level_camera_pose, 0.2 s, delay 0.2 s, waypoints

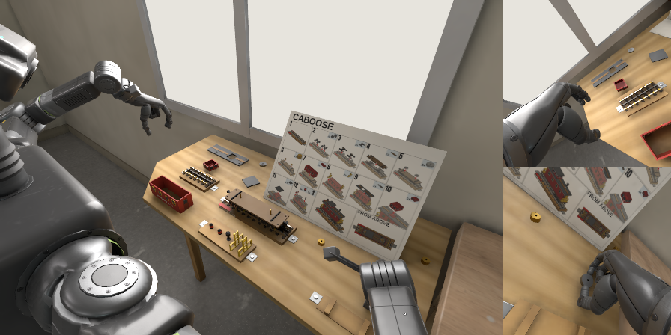R 259 590 328, 0 100 0, 65 -1 76, 12, tips 17 27 106, 18 65 108, 6 44 65, -10 42 57, -22 41 52. L -339 389 830, 0 100 0, -64 0 -76, 60, tips 15 -9 124, 24 -84 125, 7 -84 126, -10 -40 66, -21 -39 60. Base. Camera 586, -2 56 82, 100 3 0
R565647332500600500565499576012t500500500i500500500m500500500r500500500l500500500 L415597457500600500436500424060t500500500i500500500m500500500r500500500l500500500 B500500500

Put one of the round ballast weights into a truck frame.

R565641332501600500564500577000t500502499i500496498r500499501 L415597458500600500435500424060 B500499500
